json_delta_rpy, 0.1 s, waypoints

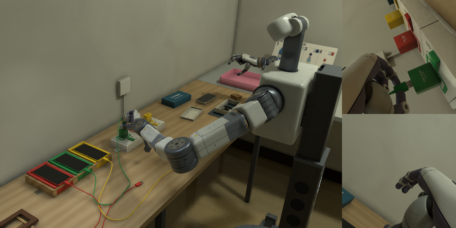R 458 -521 221, 70 11 -70, 70 10 71, 69, tips 15 5 124, 23 88 126, 6 89 125, -10 40 66, -22 40 59. L 693 238 106, 96 8 -29, -9 100 -3, 3, tips 19 -34 106, 18 -60 108, 6 -45 63, -10 -43 56, -22 -42 50. Base. Camera -246 1421 894, 45 -78 -44, -85 -52 5

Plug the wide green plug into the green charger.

{"right": {"position": {"x": 0.6, "y": 0.3, "z": -0.9}, "grip": 0.71, "thumb": {"thumb_x": -0.6, "thumb_y": 0.6, "thumb_z": -0.4}, "index": {"index_x": 0.0, "index_y": -0.1, "index_z": 0.0}, "middle": {"middle_x": 0.0, "middle_y": 0.6, "middle_z": 0.0}, "ring": {"ring_x": 0.0, "ring_y": -0.1, "ring_z": -0.1}, "little": {"little_x": 0.2, "little_y": 0.0, "little_z": 0.1}}, "left": {"position": {"x": 0.3, "y": -0.9, "z": -0.3}, "rotation": {"roll": 0.0, "pitch": 0.0, "yaw": 0.1}, "grip": 0.00, "thumb": {"thumb_x": 0.8, "thumb_y": -5.3, "thumb_z": -3.3}, "index": {"index_x": 0.8, "index_y": 4.3, "index_z": -1.5}, "middle": {"middle_x": 0.0, "middle_y": 0.0, "middle_z": -0.1}, "ring": {"ring_x": -0.2, "ring_y": 0.5, "ring_z": 0.4}, "little": {"little_x": 0.4, "little_y": 0.0, "little_z": 0.0}}, "base": {"forward": -0.1, "left": 0.4, "turn_left": 0.0}}
